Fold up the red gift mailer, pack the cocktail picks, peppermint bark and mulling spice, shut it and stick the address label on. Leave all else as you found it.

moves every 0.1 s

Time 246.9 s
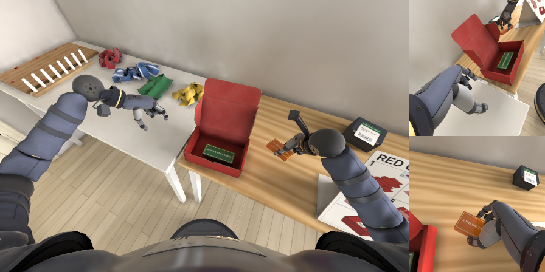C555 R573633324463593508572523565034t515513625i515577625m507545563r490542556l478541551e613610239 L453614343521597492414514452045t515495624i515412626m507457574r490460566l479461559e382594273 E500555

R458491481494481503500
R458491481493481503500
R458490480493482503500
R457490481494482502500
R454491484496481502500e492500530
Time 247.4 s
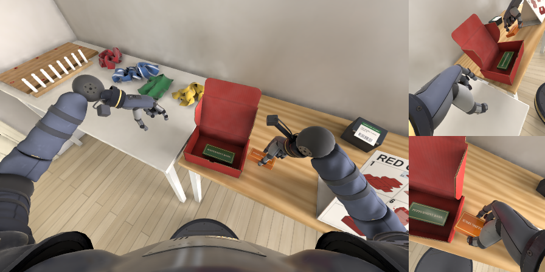C555 R550628312460591485546534582034t515513625i515577625m507545563r490542556l478541551e609612248 L453614343521597492414514452045t515495624i515412626m507457574r490460566l479461559e382594273 E500555

R451492491498483501500e496494539
R450495503503488500500e484499542
R450499517509493498500e469509539
R452502527514497497500
R457503530516500496500
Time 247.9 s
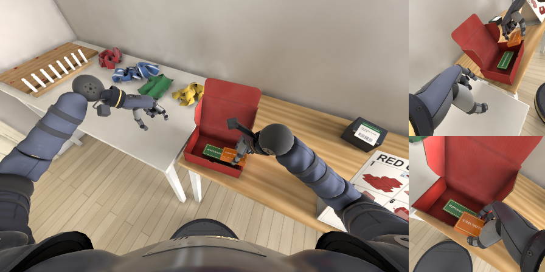C556 R524626316466593486529524593034t515513625i515577625m507545563r490542556l478541551e597614268 L453614343521597492414514452045t515495624i515412626m507457574r490460566l479461559e382594273 E500555

R465502528514501497500
R475502521511501498500
R488501511
R497500503
hold
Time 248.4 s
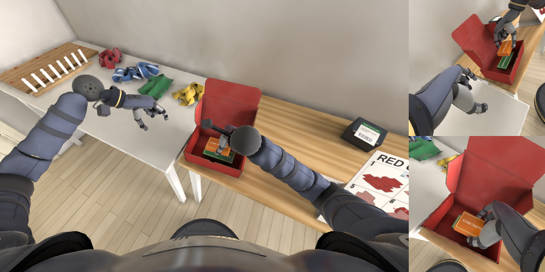C555 R513627326470595501531509595034t515513625i515577625m507545563r490542556l478541551e587616275 L453614343521597492414514452045t515495624i515412626m507457574r490460566l479461559e382594273 E500555

hold
hold
R501514503503501499500
R503527506505501498500
R504534506505501498500
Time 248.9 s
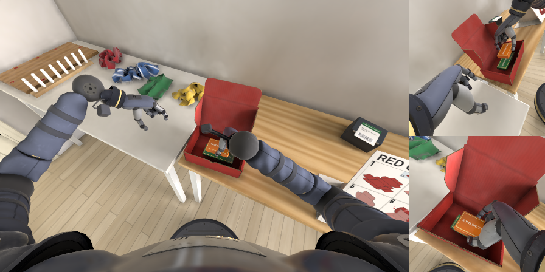C555 R514633327471596505532505595034t515513625i515577625m507545563r490542556l478541551e589618271 L453614343521597491414514452045t515495624i515412626m507457574r490460566l479461559e382594273 E500555

R503533505505500499500e509503485
R502529504e507502489
R501521502502500500500t500513498r500501500e504502492
R500511500e501501495
R500504500
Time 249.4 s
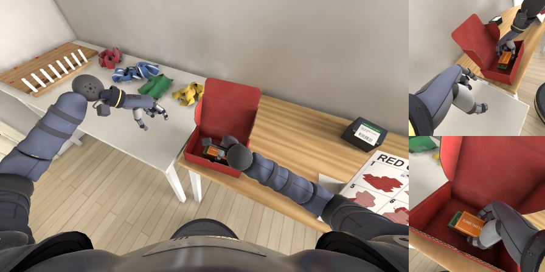C555 R515646329472596509532500595034t515513624i515577625m507545563r490543556l478541551e592619266 L453613343521597491414514452045t515495624i515412626m507457574r490460566l479461559e382594273 E500555

hold
hold
Rt500509499i501491499 L491503494497494501500t500504500i500495500
Rt500503500i500497500 L481506488494488501500t500512500i500487500
Rt500499500i500501500 L475507484492485500500t500517499i500484498
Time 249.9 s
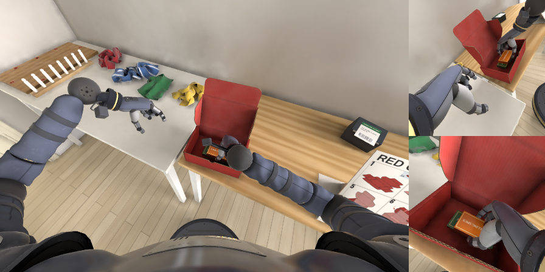C556 R515646329472595510532500595034t515512624i515577625m507545563r490543556l478541551e591619266 L449615340521597489418511444054t515500624i515405626m507457574r490460566l479461559e379593268 E500555

R500498500t500498500i500502500 L474507484492484500500
R499488501499500499500t500497500i500503500 L474508484492484501500
R499476502498500499500t500496500i500504500 L475508485491484501500i500496499
R497468502497499499500t500490500i500513500m500499505r500498503l500499501 L475507485491484500500
R495466500496498498500t500485500i500518500m500498507r500499503l501498505 L475507485492484500500
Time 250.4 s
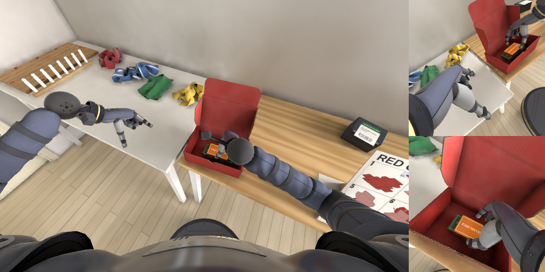C555 R514637330473596507531502595044t515506624i515585626m507545564r490542557l478541552e589618270 L435619332525595481438501421071t515512623i515395624m507457574r490460566l479461559e369585254 E500555

R490465494495495498500t500489500m500498507r500498507l500499504 L476507486492484501500
R485467488495492499500m500500506r500500504e485492524 L476507487491484501500
R484471486495492500500m500500505r500500504l500500502 L478506488492485501500
R486477487496493500500r500500502 L480506489493486501500
R492487492497495500500r500500502l501500502 L488504493495491500500
